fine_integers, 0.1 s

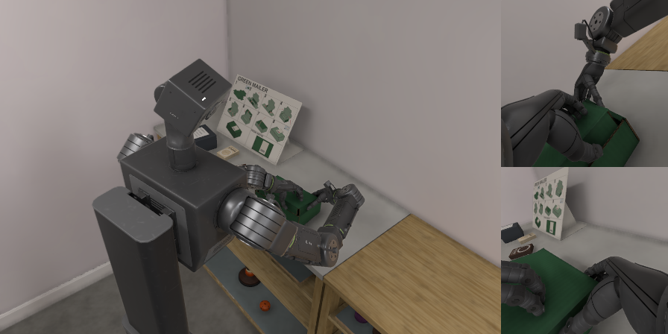R 589 -58 63, -37 66 -66, 92 35 -17, 81, tips 13 -11 103, 18 88 105, 3 90 106, -10 90 102, -24 88 86. L 513 -23 88, 19 -24 -95, -89 38 -27, 50, tips 12 -9 104, 18 -71 105, 3 -72 105, -10 -73 102, -23 -66 92. Base. Camera -428 -602 1053, 62 52 -59, 64 -77 0
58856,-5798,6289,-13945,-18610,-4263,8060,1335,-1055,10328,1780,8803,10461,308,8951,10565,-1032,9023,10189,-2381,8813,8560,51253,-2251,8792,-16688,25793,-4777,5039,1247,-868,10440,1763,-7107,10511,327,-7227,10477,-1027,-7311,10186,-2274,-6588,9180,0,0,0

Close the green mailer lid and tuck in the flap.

58826,-5780,5754,-13932,-18710,-4415,7184,63,-9,10425,1781,8933,10452,304,8947,10569,-1031,9014,10191,-2382,8827,8567,50275,-1844,7780,-17213,26382,-3382,5325,1194,-606,10441,1760,-7318,10510,325,-7293,10528,-1027,-7563,10186,-2274,-6842,9180,3,-2,2
